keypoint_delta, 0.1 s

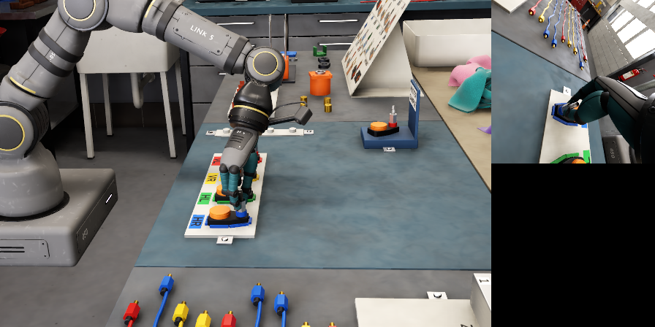R -24 427 924, 1 100 0, -55 1 -84, 1, tips 11 30 104, 14 50 105, 6 38 53. Base. Camera 469, -1 37 93, 100 4 0

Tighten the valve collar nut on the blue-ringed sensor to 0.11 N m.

R500501500496501496500500504t508528486i505473486m500500500 B500500500
